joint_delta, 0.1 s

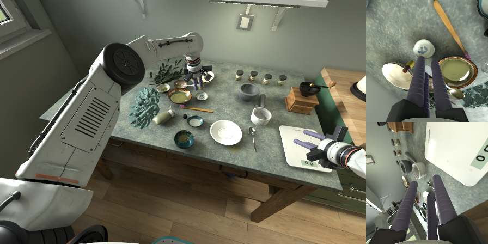R joints 167 77 -5 129 39 26 -86, 603 -326 127, 74 29 -61, -17 -79 -59, 40. L joints 104 8 41 40 -18 -72 103, 853 131 99, 18 -15 -97, -90 38 -23, 18. Torso joints 754. Camera 132 18 649, 63 17 -76, 26 -96 0

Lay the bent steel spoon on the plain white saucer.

R543446432490463447596500 L501500500501500500501496
